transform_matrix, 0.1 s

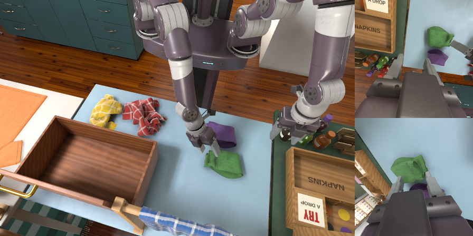R 421 158 877, 13 49 -86, -23 -83 -50, 60. L 392 369 1048, 1 0 -100, 0 -100 0, 56. Base. Camera 802 121 1657, -53 -14 -84, -27 96 1
right matrix: 0.966 -0.226 0.128 0.421 -0.260 -0.834 0.486 0.158 -0.003 -0.503 -0.864 0.877; gripper: 0.060
left matrix: 1.000 0.004 0.009 0.392 0.004 -1.000 0.003 0.369 0.009 -0.003 -1.000 1.048; gripper: 0.056
base: 0.000 0.000 0.000

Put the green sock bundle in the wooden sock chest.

right matrix: 0.966 -0.222 0.130 0.422 -0.257 -0.832 0.491 0.161 -0.001 -0.508 -0.861 0.850
left matrix: 1.000 0.004 0.008 0.394 0.004 -1.000 0.005 0.385 0.008 -0.005 -1.000 1.052
